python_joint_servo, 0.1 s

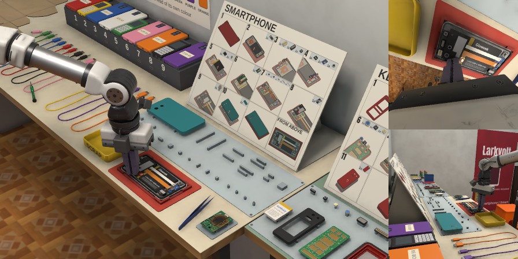R joints -51 103 106 120 87 69 94, 661 -47 25, 2 -2 -100, 32 -95 2, 4. Torso joints 620. Camera -232 -897 949, 67 49 -56, 57 -82 -5
arm.servo_j([-0.891, 1.795, 1.848, 2.094, 1.521, 1.196, 1.647])
arm.gripper.move(0.004)
torso.move(0.620)

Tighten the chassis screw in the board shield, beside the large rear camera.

arm.servo_j([-0.897, 1.788, 1.847, 2.094, 1.522, 1.202, 1.968])
arm.gripper.move(0.005)
